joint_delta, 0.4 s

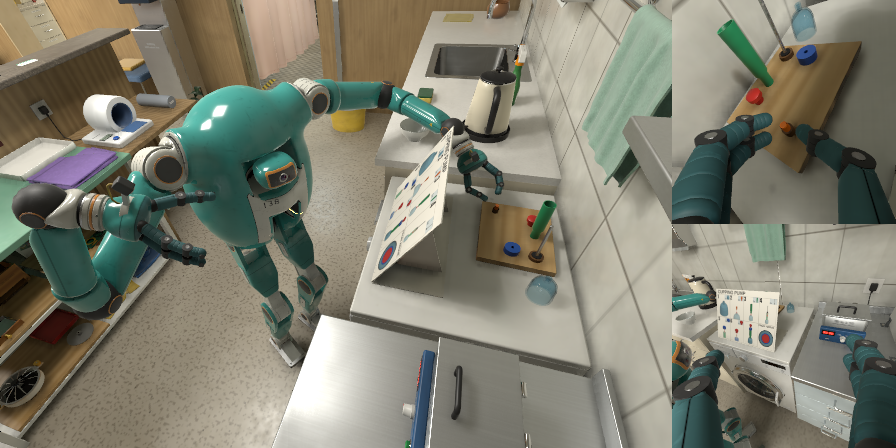R joints 28 54 47 131 -69 93 -88, 330 -278 372, 54 76 -37, 80 -60 -6, 126, tips 0 -75 146, 12 74 147, -12 74 147. L joints 8 75 -5 95 -100 31 -131, 536 493 79, 80 -18 -57, -49 -74 -46, 25, tips 0 21 145, 12 -20 147, -12 -20 147. Torso joints 482. Base. Camera 827 -385 777, -55 46 -70, 69 72 -7

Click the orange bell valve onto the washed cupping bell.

L508494493493497500496499t500500500i500500500m500500500 B500500500
